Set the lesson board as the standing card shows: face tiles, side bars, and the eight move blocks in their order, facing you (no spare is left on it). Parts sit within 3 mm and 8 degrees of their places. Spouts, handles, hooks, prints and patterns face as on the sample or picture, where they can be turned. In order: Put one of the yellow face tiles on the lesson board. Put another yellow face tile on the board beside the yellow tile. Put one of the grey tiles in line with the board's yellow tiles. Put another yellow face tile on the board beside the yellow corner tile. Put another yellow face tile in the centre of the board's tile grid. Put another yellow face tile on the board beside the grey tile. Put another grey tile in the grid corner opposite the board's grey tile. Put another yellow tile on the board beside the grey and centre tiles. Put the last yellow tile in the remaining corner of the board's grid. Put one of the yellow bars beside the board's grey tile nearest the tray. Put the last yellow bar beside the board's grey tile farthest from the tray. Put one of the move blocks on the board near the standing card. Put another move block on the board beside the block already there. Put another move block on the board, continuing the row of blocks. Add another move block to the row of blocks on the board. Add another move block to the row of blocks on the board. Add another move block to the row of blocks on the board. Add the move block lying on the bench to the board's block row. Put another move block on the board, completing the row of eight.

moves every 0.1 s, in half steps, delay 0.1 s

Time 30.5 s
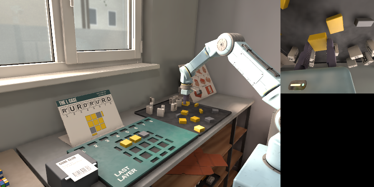C516 R566597534500600500443500418037e599503472

R434490394500504500500
R432496392
R432498394500502500500
R432500392498504500500
R432500392498504500500
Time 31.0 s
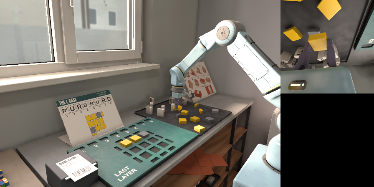C516 R547596504500600500441500420037e590494456

R432500394500504500500
R432500394
R432500394500502500500
R434500396500504500500
R434500396498504500500
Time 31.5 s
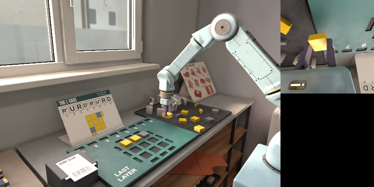C516 R529596475500600500438500422037e579490440

R430500392498504500500
R432500396
R432500392500502500500
R434502396500504500500
R432504396
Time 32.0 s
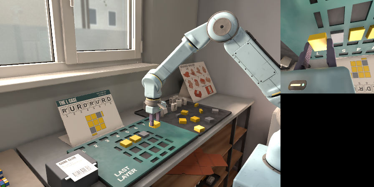C516 R511596445500600500435500424037e569492424

R434508396500502500500
R436514398500504500500
R443522411
R456528429500502502500
R474528461
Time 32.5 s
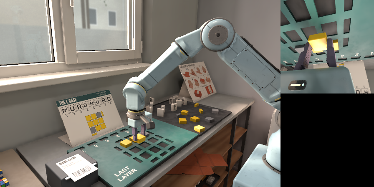C516 R495601419500600500433501425037e559499410

R489524483
R498516496
R500504500
hold
hold
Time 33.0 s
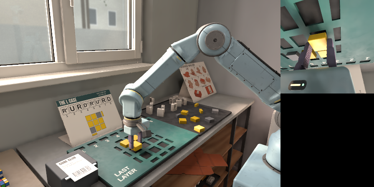C516 R493604417500600500433500425037e557502409

R502502500
R502506500
R500512500
R500516502
R500514500
R500510500
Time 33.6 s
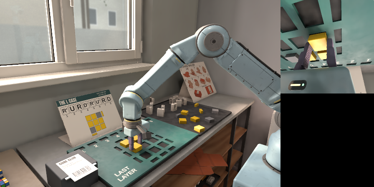C516 R493607417500600500433500425037e556503409

hold
hold
R500502500500500500510
R500502500500500500505
hold
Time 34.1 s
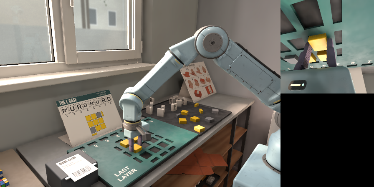C516 R493608417500600500433500425042e555503409

hold
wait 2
R500486500
R502470502
R515458517500496500500
R532454538500492500500
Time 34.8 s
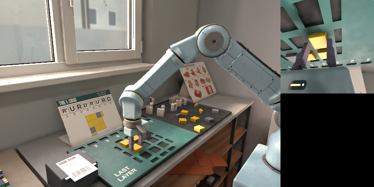C516 R494604418500600500434500425042e558500410

R556464565500484500500
R575482584500478500500
R583492599500476500500
R583494597500478498506
R585498597500478498500
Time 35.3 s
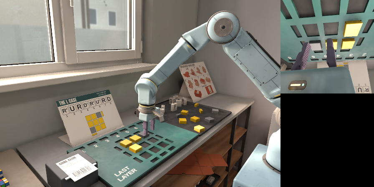C516 R511597439500600500448500415042e571490424

R585500597500476500500
R585500597500476500500
R583500597500476500500
R583500597500476500500
R583502595500478500500
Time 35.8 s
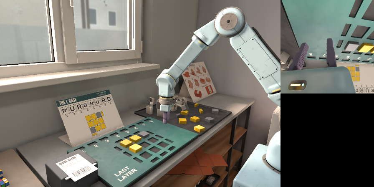C516 R534597466500600500468500405048e586486440

R583508595500478500500
R579514593500478500500
R570522582502480498500
R556526565502484500500
R536528540500490500500
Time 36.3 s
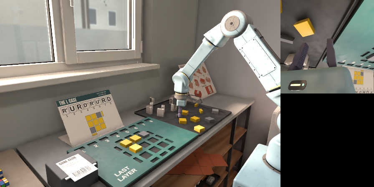C516 R555601490500600500488500401048e597489455

R517526519
R504514506
R502504502
hold
hold
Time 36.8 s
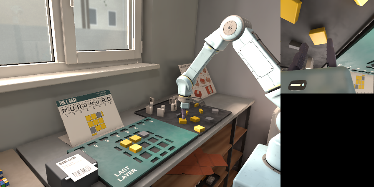C516 R559605494500600500491500400048e597491458

R500510498
R500520498
R500524500
R500522500
R500516502
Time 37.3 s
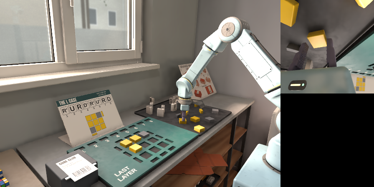C516 R559609494500600500490500400048e595493460

R500508504
hold
hold
R500500500500500500460
R500500500500500500460
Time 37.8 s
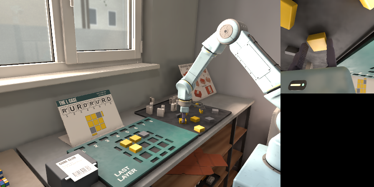C516 R559611495500600500491500400048e595494460

R500500500500500500460
R500500500500500500462
hold
hold
hold
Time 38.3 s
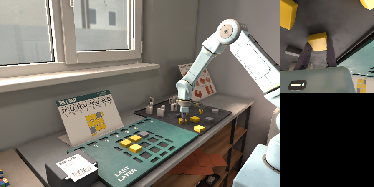C516 R559611495500600500491500400037e595494461

hold
R500486500
R498470496
R483450481500506500500
R466442460500512500500
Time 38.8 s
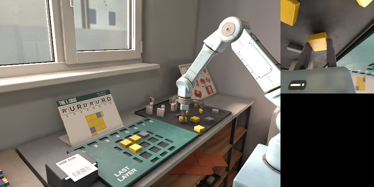C516 R557605493500600500489500401037e596491457

R442450433500518500500
R427468412500524500500
R415482401500526498500
R415490401500528500500
R413496401498528500500
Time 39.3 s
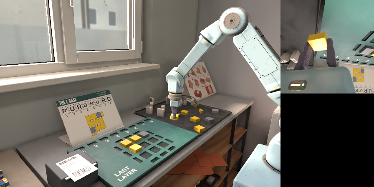C516 R538596470500600500467500406037e586486440

R415498401498528500500
R413502399500526500500
R413502399500528500500
R415502401500528500500
R417504403500526500500
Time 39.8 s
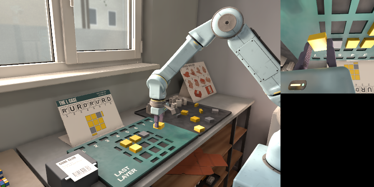C516 R515596442501600500444500417037e572489423

R429520416500522500500
R445534439500518500500
R468536464498510502500
R489530487500504502500
R500516500
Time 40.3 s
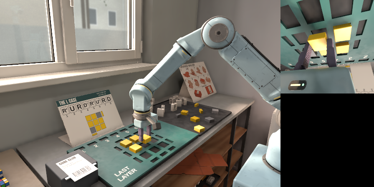C516 R503603427501600500433500426037e562496415

R500506500
hold
hold
R500504500
R500508502
R500514502
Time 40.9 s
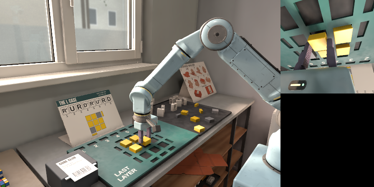C516 R502605428500600500433500426037e561498415

R500516500
R500512500
R500508500
hold
hold
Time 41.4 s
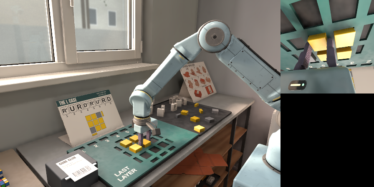C516 R502608428500600500433500426037e560499415

hold
R500500500500500500510
R500500500498500500505
hold
hold
hold
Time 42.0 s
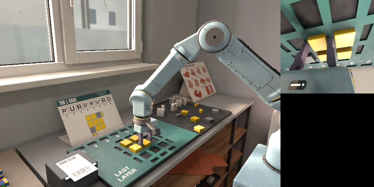C516 R502608428500600499433500426042e560499416

hold
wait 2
R500486498
R500470502
R511454519502498500500
R528448544500496500500
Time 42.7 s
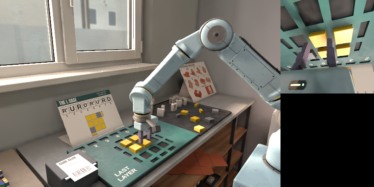C516 R503602429500600500433500426042e563496416

R550462575500494500500
R565484600500494500500
R572498610500492500500
R572498610500492500506
R572500612500492500500
